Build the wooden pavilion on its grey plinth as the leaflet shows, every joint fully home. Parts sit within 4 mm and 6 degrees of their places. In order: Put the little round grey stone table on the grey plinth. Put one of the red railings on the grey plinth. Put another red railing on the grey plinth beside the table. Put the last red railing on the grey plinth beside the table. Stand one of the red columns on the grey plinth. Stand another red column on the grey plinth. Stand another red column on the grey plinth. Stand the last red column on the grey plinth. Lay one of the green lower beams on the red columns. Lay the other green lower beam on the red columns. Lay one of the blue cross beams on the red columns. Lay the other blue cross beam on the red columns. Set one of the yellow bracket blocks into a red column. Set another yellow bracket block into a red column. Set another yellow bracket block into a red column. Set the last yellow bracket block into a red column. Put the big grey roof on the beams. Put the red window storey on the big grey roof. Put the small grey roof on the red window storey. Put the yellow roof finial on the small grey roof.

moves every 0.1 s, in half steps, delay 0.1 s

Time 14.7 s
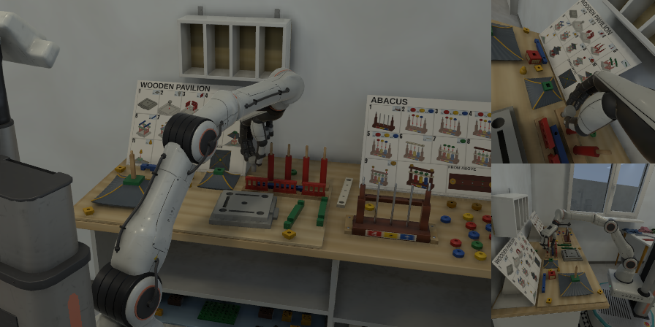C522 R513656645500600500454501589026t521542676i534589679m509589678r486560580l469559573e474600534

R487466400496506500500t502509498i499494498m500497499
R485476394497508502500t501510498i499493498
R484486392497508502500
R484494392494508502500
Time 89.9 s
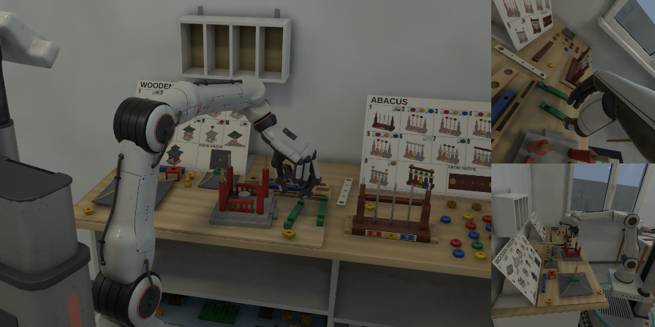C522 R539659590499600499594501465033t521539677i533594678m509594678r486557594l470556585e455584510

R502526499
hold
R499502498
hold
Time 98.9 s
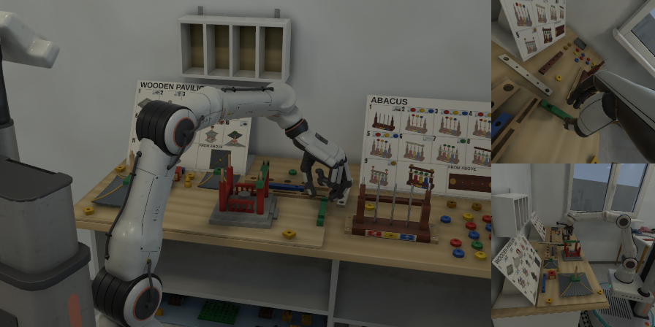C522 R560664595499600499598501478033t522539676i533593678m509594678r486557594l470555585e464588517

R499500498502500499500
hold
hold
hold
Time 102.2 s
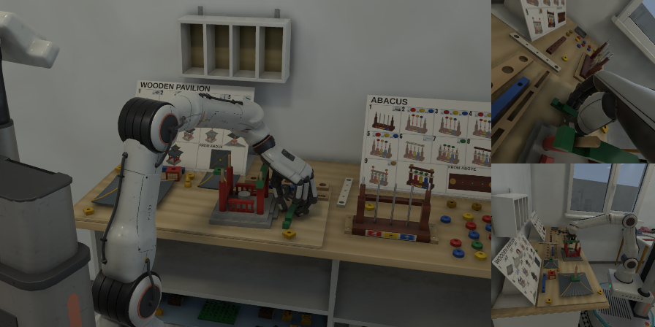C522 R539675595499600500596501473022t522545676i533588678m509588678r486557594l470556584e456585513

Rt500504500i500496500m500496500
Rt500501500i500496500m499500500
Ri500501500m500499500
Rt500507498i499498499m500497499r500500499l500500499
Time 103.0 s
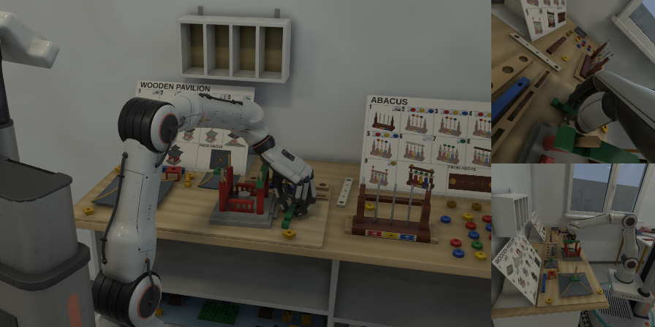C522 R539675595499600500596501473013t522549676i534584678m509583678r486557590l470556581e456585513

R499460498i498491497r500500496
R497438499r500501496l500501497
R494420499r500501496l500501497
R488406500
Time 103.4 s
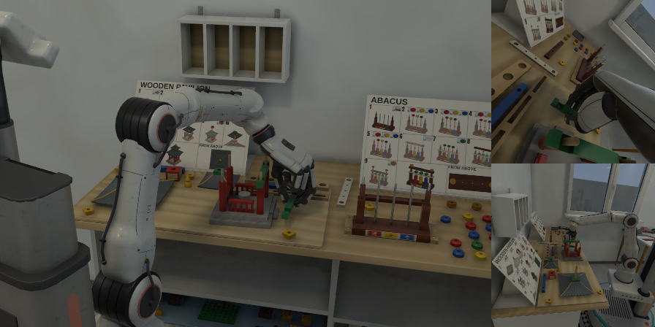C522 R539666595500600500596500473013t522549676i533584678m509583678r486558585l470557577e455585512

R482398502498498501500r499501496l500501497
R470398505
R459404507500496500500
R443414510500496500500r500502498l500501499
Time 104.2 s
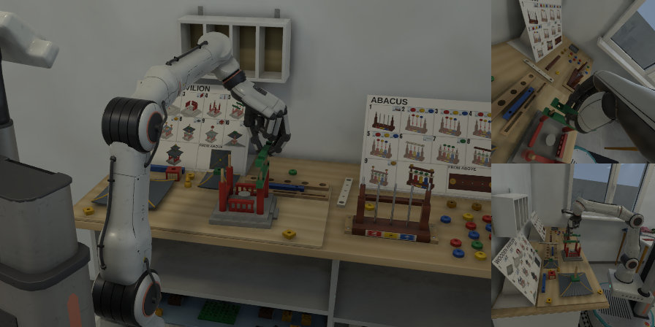C522 R520631599501600500597499477013t521549676i533584678m508583678r486560580l469559573e449583507

R402494517501492502500
R415510516499494503500
R434518511499496503500
R458526508
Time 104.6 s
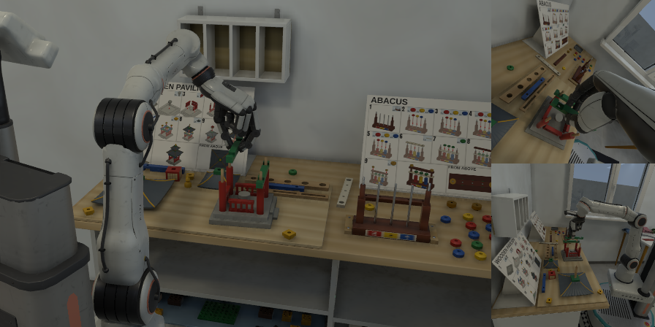C522 R498630603501600500598499483013t521549676i533583678m508583678r486560580l469559573e446582504

R479522501
R494514499499498503500
hold
hold
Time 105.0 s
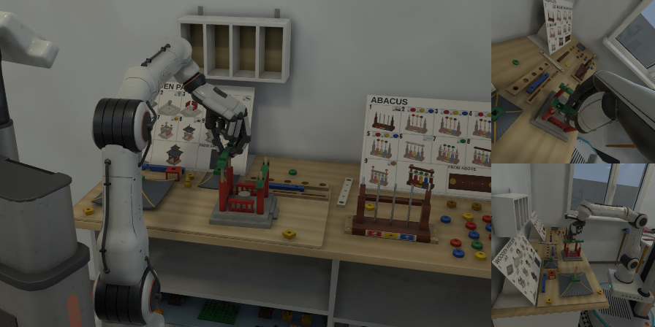C522 R494634604500600500599500484013t521549676i533583678m508583678r486560580l469559573e445582504

hold
R501504497499500498500
R499510498
R497510499501500497500
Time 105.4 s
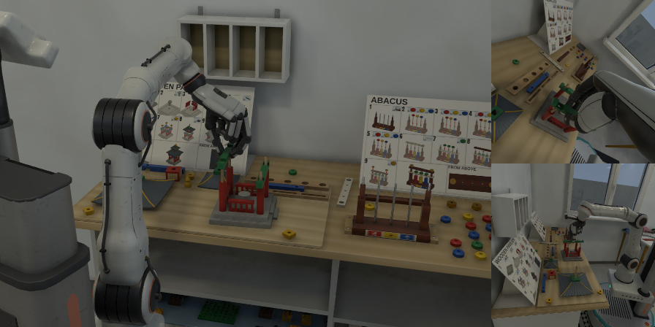C522 R494635604500600499599500484013t521549676i533583678m508583678r486560580l469559573e445582504

R499508498
R502506499
R502506499
R501506497
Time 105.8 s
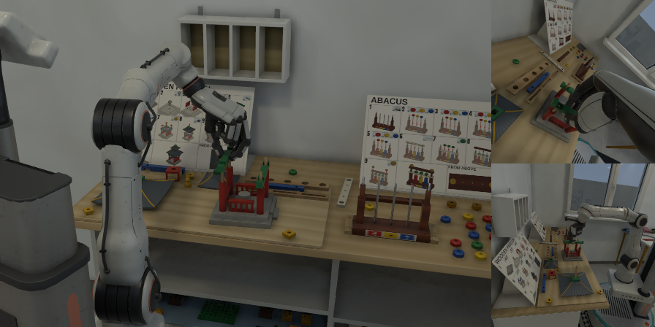C522 R494637604501600500599499484013t521549676i533583678m508583678r486560580l469559573e445582503

R501506497
hold
hold
hold
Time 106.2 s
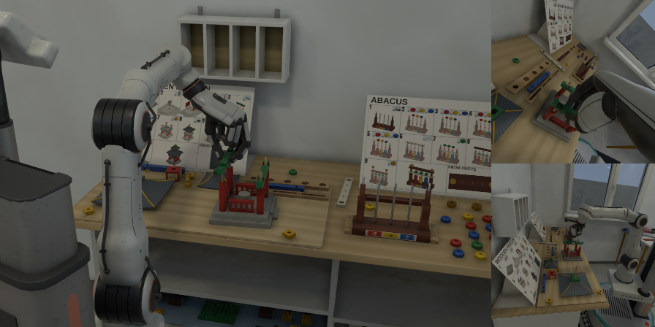C522 R494638604501600500599499484013t521549676i533583678m508583678r486560580l469559573e445582503

R499504498
R499510498
R499518498
R500524500
R499528498
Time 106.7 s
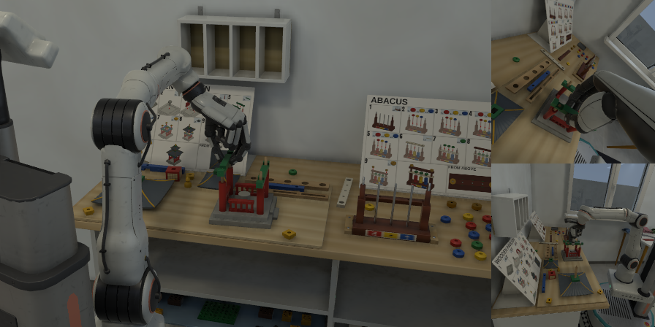C522 R494640604501600500599499484013t521549676i533583678m508583678r486560580l469559573e444582503

R501524497
R501516497
R502510499t500512496i499493498m500493497r500501499
Rt500504499i500498499m500498499r500501500
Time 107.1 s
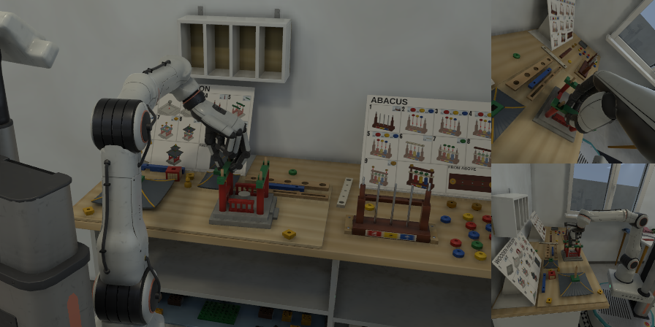C522 R494646604501600500599499484013t521549676i533583678m508583678r486560580l469559573e444582503

R501502497t500499500i500501500m500501500r500499500
Rt500499500i500502500r500499500
Rt500498500i500502500m500502500
Rt500498500i500502500m500503500
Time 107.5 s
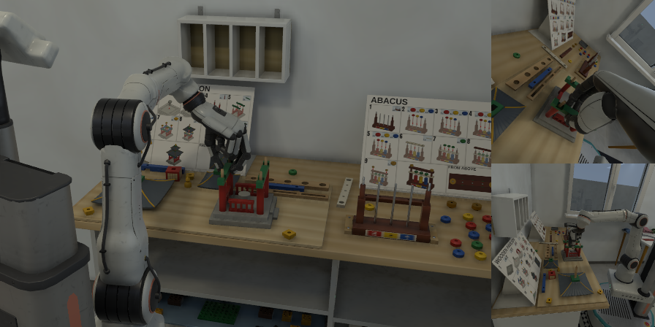C522 R494647604501600500599499484017t521547676i534585678m509585678r486560580l469559573e444582503

Rt500495500i500506500m500507500r500500502l500499502
Rt500494500i500506500m500507500r500499502l500500504
Rr500498508l501497507
Rl501499504
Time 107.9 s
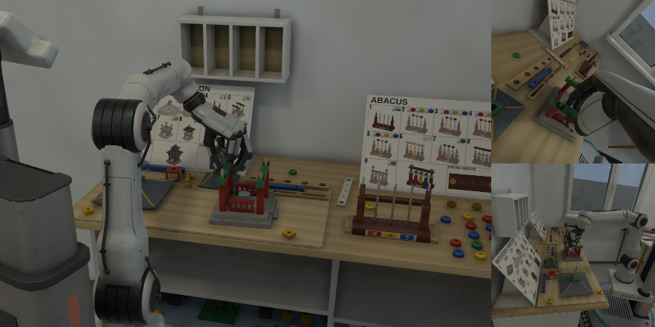C522 R494647604501600500599499484028t521542676i534591678m509592678r486559582l468559575e444582503

R500492500l501497507
R499476498r500500503l501498504
R499456498r500500503l501498504
R500438500i500501500r500500503l501500502
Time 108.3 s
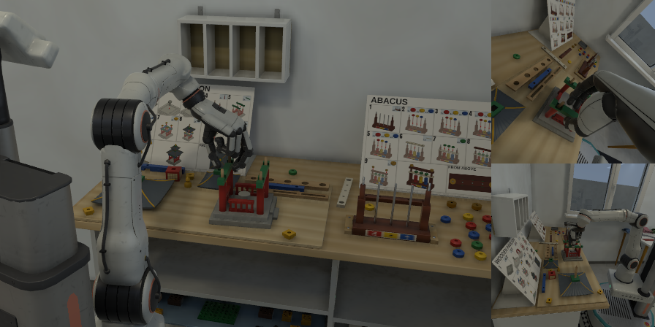C522 R493644604501600500599499484031t521540676i534592678m509593678r486557589l470555582e444582503

R496440505500496500500r499500503
R489452512500490500500r499500503l500500501
R479472523499482498500
R470488535499476498500
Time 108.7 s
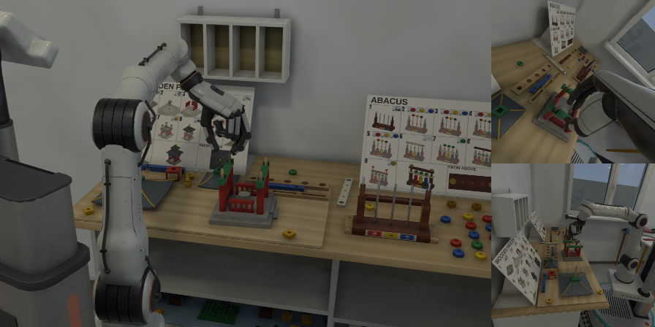C522 R492632606502600500599498489031t521540676i534593678m509593678r486557593l470555584e444582504

R464504544501472497500t500499500i500501500m500501500r500500501
R458514550501468497500
R454520550502464496500
R453524553503462498500
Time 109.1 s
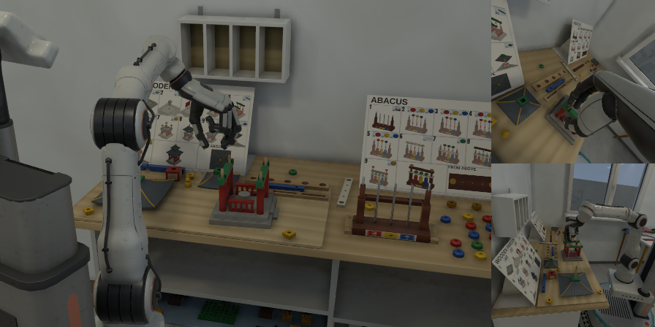C522 R485633615504600499600496508032t521540676i534593678m509593678r486557594l469555584e444583506

R453524553503462498500
R453524553503464498500
R453522553505464497500
R453524553506462498500
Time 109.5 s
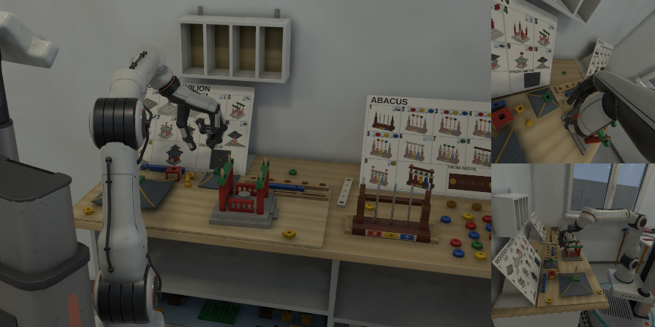C522 R473639628507600500592494538033t521540676i534594678m509594678r486557594l469555584e442583508

R455524552504462500500
R455524552504464500500
R454524555506462498500
R454522555506462498500
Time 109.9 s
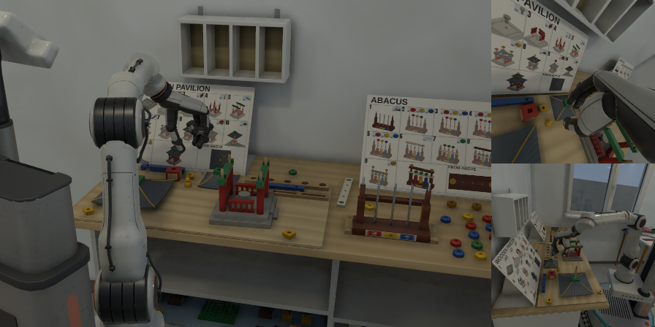C522 R465644639508600503580492559033t521540676i534594678m509594678r486557594l469555584e441583510

R455522552506462498500
R453524553507462500500
R455524552507464500500
R456522554507464500500
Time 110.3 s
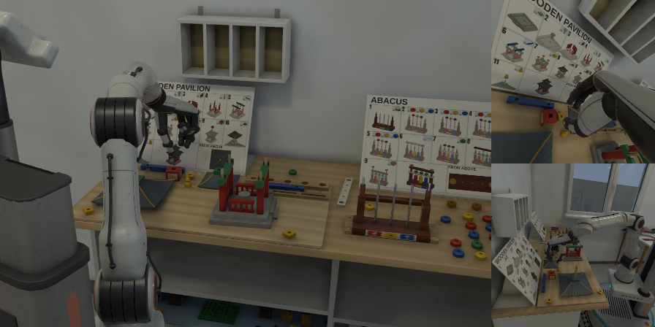C522 R453650653508599508557489581033t521540676i534594678m509594678r486557594l469555584e441585514

R458524553506464501500
R458528553506462501500
R460534549506466501500
R467538537507474503500
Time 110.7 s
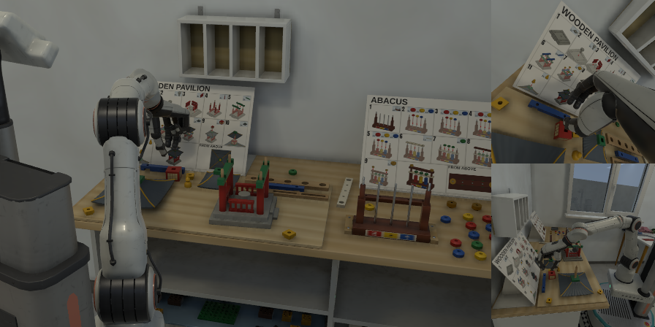C522 R444657665507599511533487593033t521539676i534594678m509594678r486557594l469555584e440587521

R478542526507480503500
R491536513
R498522504504496502500
hold
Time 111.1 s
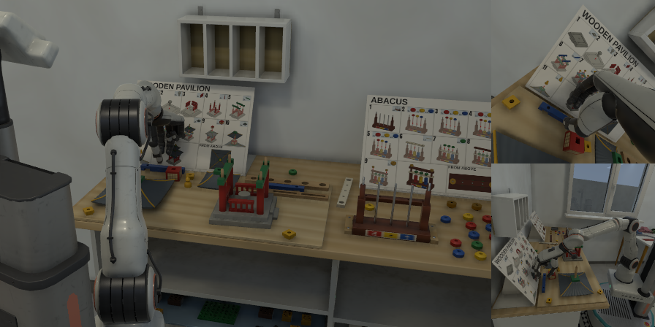C522 R439664670505599514522486596033t521539676i534594678m509594678r486557594l469555584e440589526

hold
hold
hold
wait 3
R501504497
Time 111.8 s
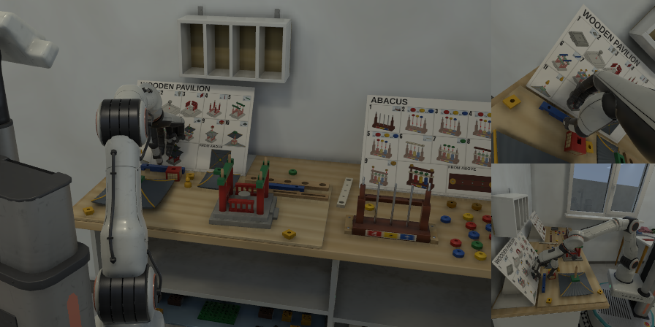C522 R439665670504599515522485596033t521539676i534594678m509594678r486557594l469555584e440589526

R501512497
R501524497
R501532497
R501534497
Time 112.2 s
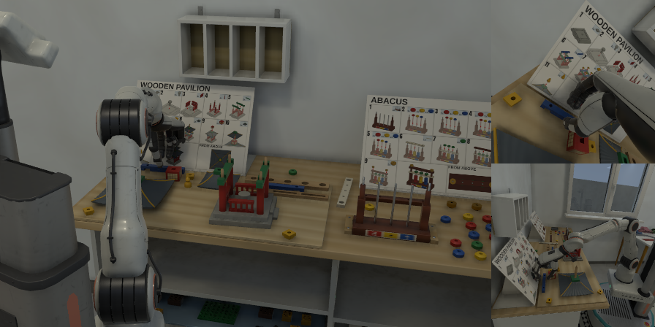C522 R439669670504599515522485596033t521539676i534594678m509594678r486557594l469555584e440589527

R502528499t500502500i500499500m500497500
R502518499t500504500i500496500m500495500
R501508497
R501504497t500504500i500496500m500495500
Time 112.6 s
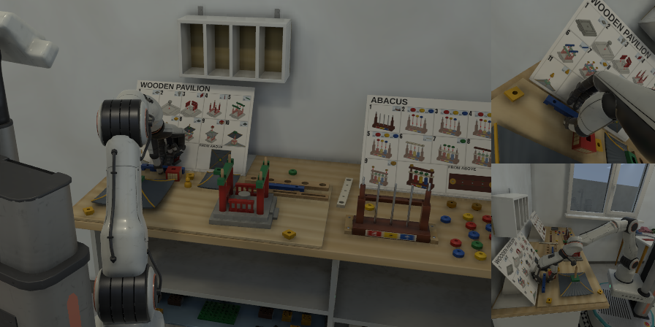C522 R439674670504599515522485596030t521540676i534593678m509591678r486557594l469555584e440590528

Rt501504500i500496500m500495500
Rt501504500i500496500m500495500
Rt501505500i500496500m500495500
Rt501506500i500496500m500495500
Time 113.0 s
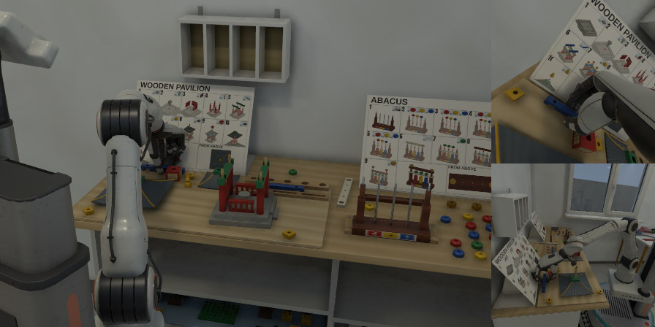C522 R439674670504599515522485596023t521542677i534587678m509585678r486557594l469555584e440590528

Rt501507500i500496501m500495500
Rt501508499i500496500m500495500
Rt501509499i500495500m500499500
Rt501504499i500494500m500500499
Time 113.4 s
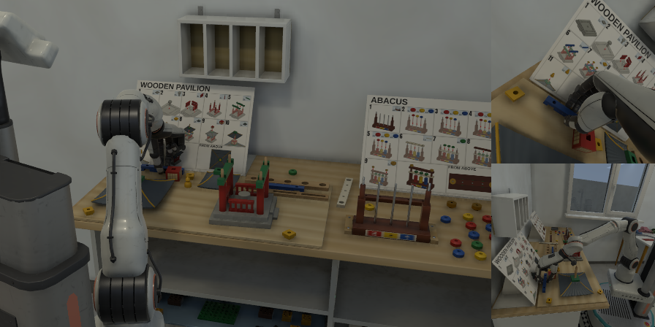C522 R439674670504599514522485597016t521544678i534583678m509581679r486557594l469555584e440590528

Rt501508498i500498499m500497498
Ri499498499m500496499r500500499
R502504499t500503499i499500499m500499500r500500499
R502502499t500499500i500501500m500501501r500500501
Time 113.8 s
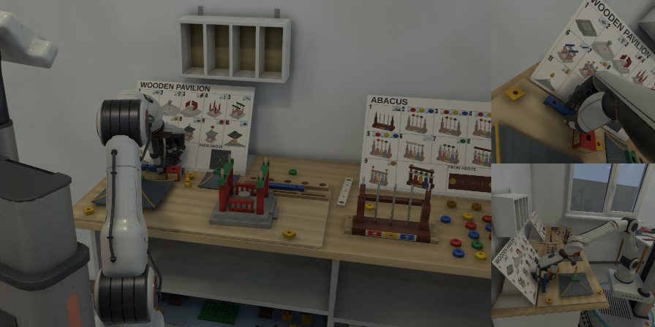C522 R439674670504599514522485596015t521544678i534581678m509580678r486557593l469555584e440590528

Ri500502500m500502500r500500501
Rt500498500i500503500m500503500
Rt500497500i500503500m500503500
Rt500494500i500507500m500507500
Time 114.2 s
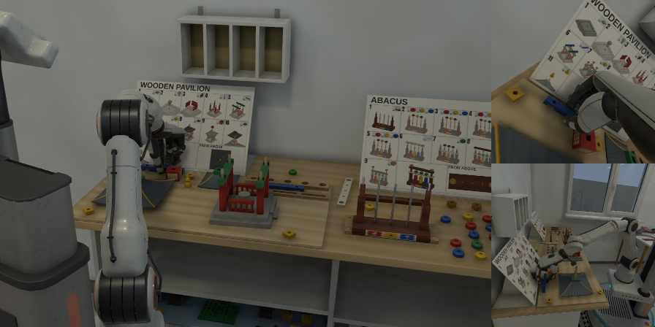C522 R439674670504599515522485596018t521543677i534583678m509582679r486557594l469555584e440590528

Rt500490500i500511500m500512500
Rt501490500i500509500
Rt501490500m500506500
Ri500501500m500501499
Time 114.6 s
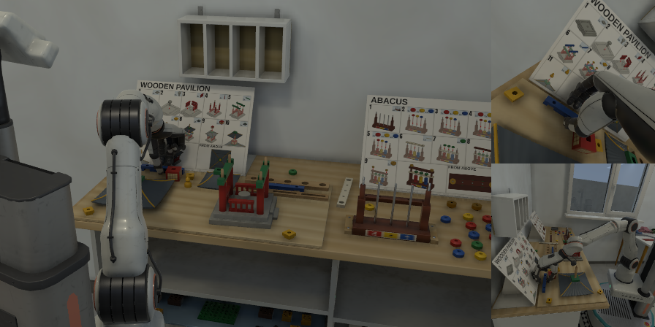C522 R439674670504599515522485596034t521539676i534594678m509594679r486557594l469555584e440590528

R501500497t500493500
R501496497t500494500
R501488497
R501474497
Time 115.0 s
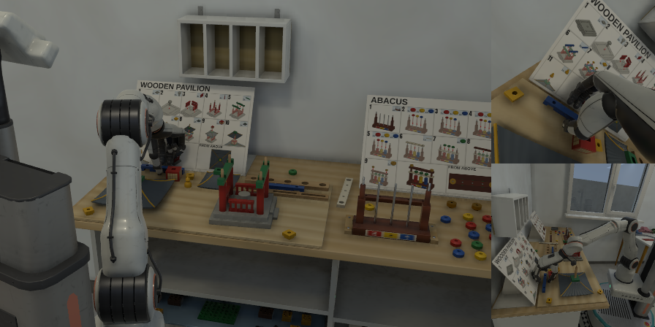C522 R439674670504599515522485596039t521534676i534594678m509594678r486557594l469555584e440590528

R501464497t500504501
R499462498t500507501
R499468498
R501478497t500504500
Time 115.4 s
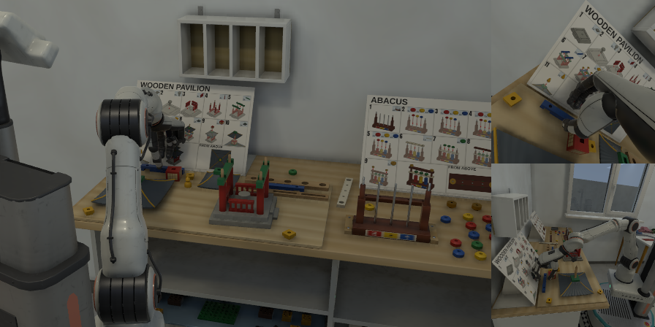C522 R439668670504599515522485596038t521535677i534594678m509594678r486557594l469555584e440589527

R501488497
hold
hold
hold
R500504496494502502500
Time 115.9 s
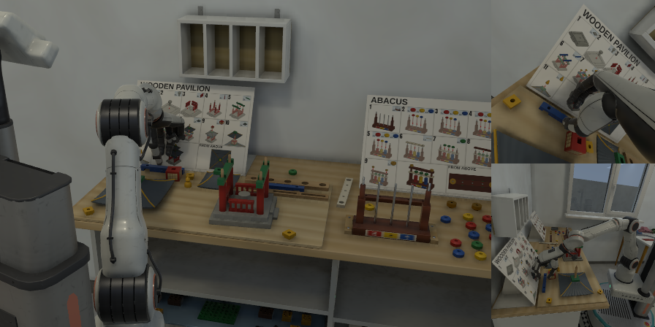C522 R439665670504599515522485596035t522538677i534594678m509594678r486557594l469555584e440589526

R500512496488504503500
R501526497489504502500
R501534497
R501534497
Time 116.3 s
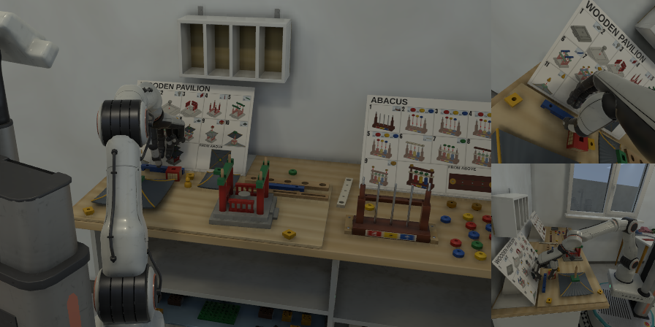C522 R439668669503600509524491597035t522539677i534594678m509594678r486557594l469555584e440590529

R501526497t500503500i500496500m500498500
R501518497t500506500i500494500m500495500
R501508497i500494500
Rt500506500i500494500m500495500
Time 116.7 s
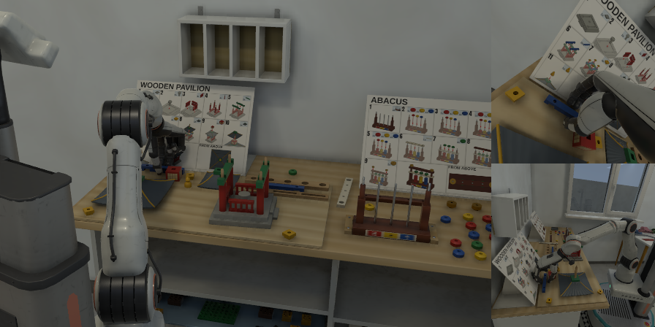C522 R439674669503600508524491597030t522540677i534591678m509592678r486557594l469555584e440591530

Rt500507499i500494499m500495500
Rt500508499i500494500m500495500
Rt500508499i500494500m500495500
Rt500507499i500495500m500495500
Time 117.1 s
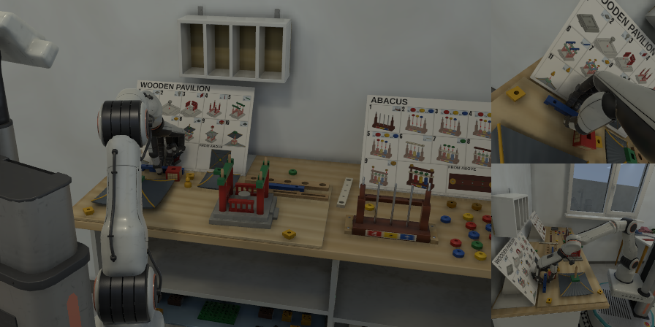C522 R439675669503600508524492597020t521544677i534584678m509586678r486557594l469555584e440591530

Rt500502499i500499499m500495500
Rt500503499i499498499m500499500
Rt501510497i499495498m500498498r500500498l501501499
Rt501518495i498492498m499495497r500500496l501501496
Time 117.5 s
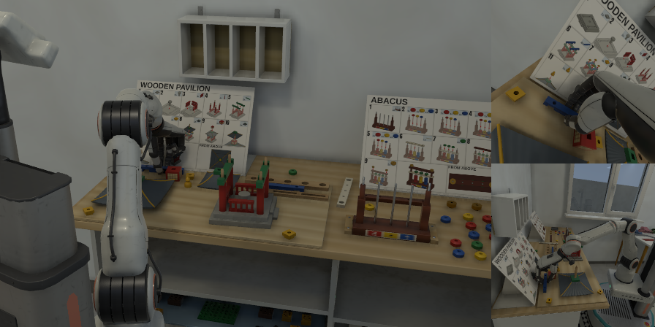C522 R439675669503600508524492597016t521545677i534582678m509582678r486557594l469555584e440591530

Rt502523493i498490497m499492496r500500496
R502500499r500500496l501501496
R502486499t502521494r500500496l501501496
R503468498t502520494r500501496
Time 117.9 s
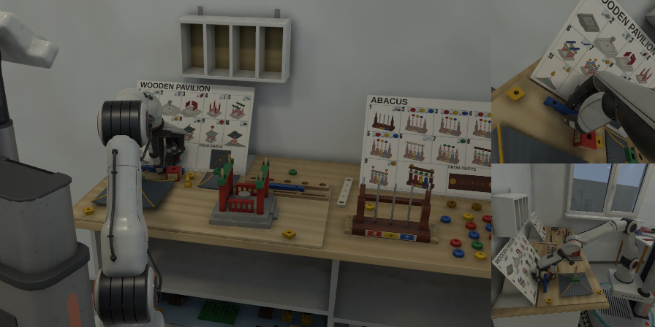C522 R439675669503600508524492597013t521547676i533580678m508582677r486557590l470556580e440591530

R509444492r500501496l500501497
R519432481r500501496l500501497
R538432467500498500500
R555440451r500501496l500501497
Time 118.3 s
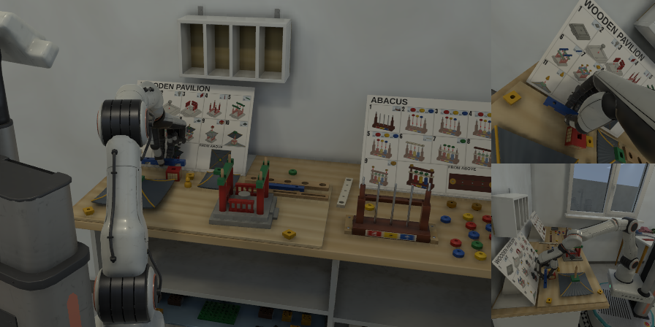C522 R441665668503600508524491597013t521547677i533581678m508582677r486558585l470558576e441589527

R570450442498498501500
R574456437
R575462436499498503500r499502498l500501499
R573462435
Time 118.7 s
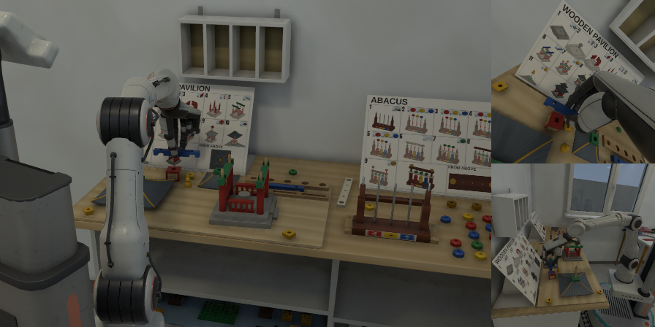C522 R455654656502600508523491597013t521547676i533581678m508582677r486559581l469559573e444585515

R574462434
R577460435497498499500
R577460435
R575462436
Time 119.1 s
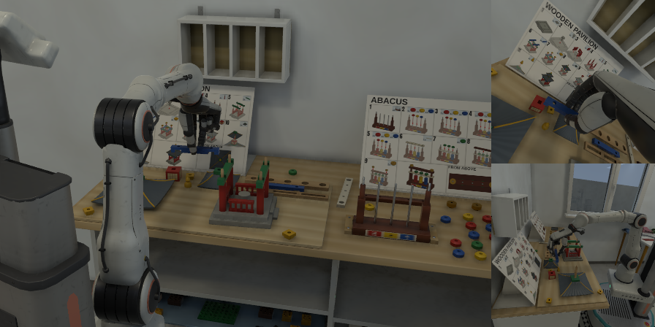C522 R471646642501600509522491597013t521547676i533581678m508582677r485560580l469560573e446582503

R579460434498500501500
R577462435497498502500
R577462435
R577462435
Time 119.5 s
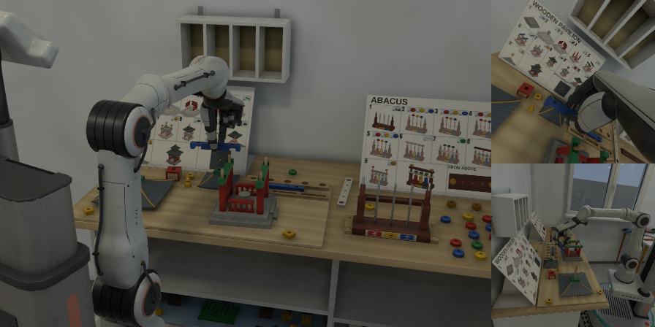C522 R484639631500600509521491597013t521547676i533581678m508582677r485560580l469560573e445581495

R572468438
R568474443498498501500
R552492455
R541508464
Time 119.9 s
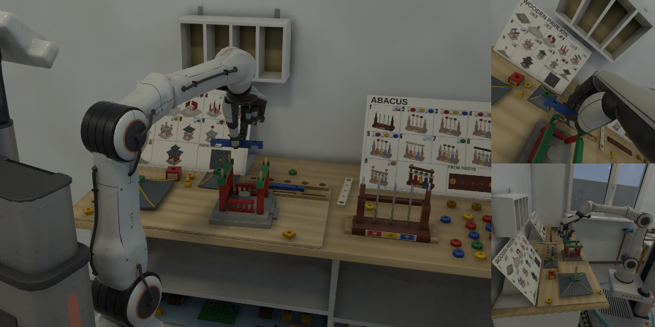C522 R500632617500600509520492598013t521547676i533581678m508582677r485560580l469560573e444581492

R525520480
R511522491
R502516496
hold
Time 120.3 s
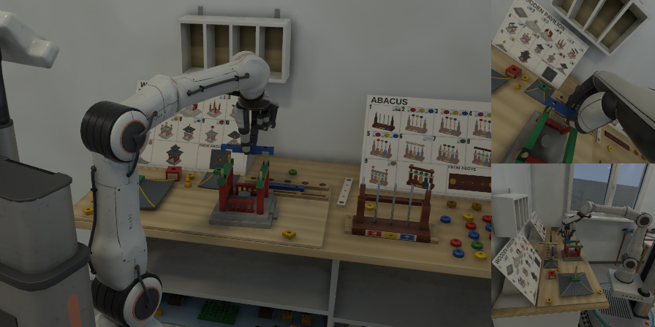C522 R508634611499600508519492598013t521548676i533581678m508582677r485560580l469560573e444581492

hold
hold
R502504499497504499500
R501508497497506499500
